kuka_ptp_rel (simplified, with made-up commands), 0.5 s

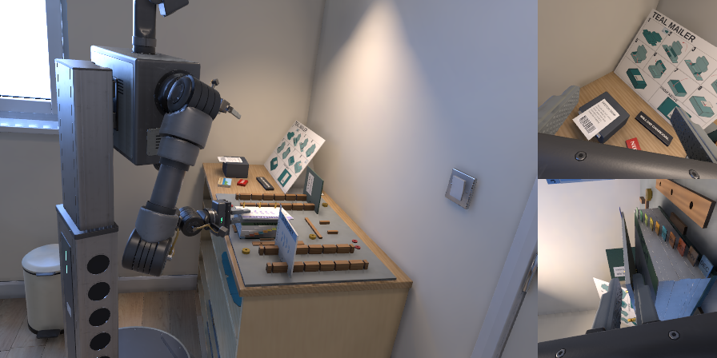R joints -25 14 -53 116 58 7 -105, 348 -161 86, 99 -9 -5, -6 -15 -99, 15. L joints 26 -3 19 131 -31 -95 21, 584 342 320, 85 20 -49, 24 -97 2, 110. Torso joints 802. Base. Camera -417 -1123 652, 62 71 -33, 77 -62 12

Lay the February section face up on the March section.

R: PTP_REL {A1 -1.44, A2 0.01, A3 -0.40, A4 2.30, A5 0.29, A6 -2.38, A7 -2.07}
R: GRIP(17.8)
L: PTP_REL {A1 -0.01, A2 -0.07, A3 0.06, A4 0.09, A5 0.08, A6 -0.03, A7 -0.17}
